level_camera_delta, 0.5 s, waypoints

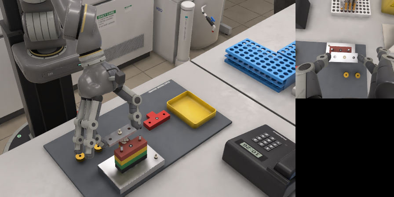R -64 633 620, 32 85 -43, -77 -3 -64, 79, tips 0 -53 176, 30 102 174, 0 49 178, -30 102 173. Base. Camera 769, 1 65 76, 100 -2 0

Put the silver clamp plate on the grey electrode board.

R415572532501503500485t500511499i500496501m500487498r500494503 B500500500
